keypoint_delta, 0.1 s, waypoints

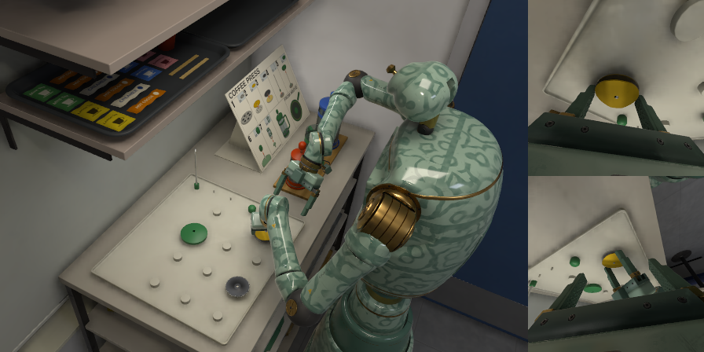R 152 1052 1070, -36 87 -34, 69 1 -72, 110. L 80 1139 1022, -5 91 42, -100 -1 -9, 71. Base. Camera 1165, 4 66 75, 100 -6 0

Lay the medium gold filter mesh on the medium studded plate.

R500500500500500500500500500 L500500500489500499511500501 B500500500
